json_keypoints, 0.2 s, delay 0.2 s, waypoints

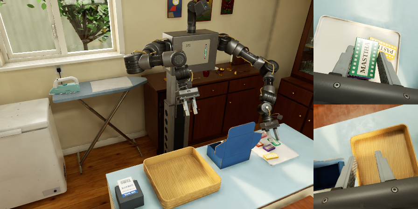R 614 -292 1230, 56 0 -83, 0 -100 0, 34. L 651 313 916, 63 0 -78, 0 -100 0, 44. Base. Camera 1467 -809 1795, -83 32 -47, 37 93 -1
{"right": {"points": [547.1, -292.5, 1329.9, 614.3, -265.3, 1230.4, 614.3, -319.6, 1230.4]}, "left": {"points": [575.5, 312.9, 1009.7, 650.7, 280.7, 916.3, 650.8, 344.5, 916.2]}, "base": [0.0, 0.0, 0.000]}

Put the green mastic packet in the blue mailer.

{"right": {"points": [547.3, -292.3, 1329.8, 614.5, -265.2, 1230.4, 614.7, -319.5, 1230.6]}, "left": {"points": [551.4, 254.8, 1029.4, 623.3, 224.6, 933.4, 623.4, 284.7, 933.4]}, "base": [0.1, 0.0, 0.000]}
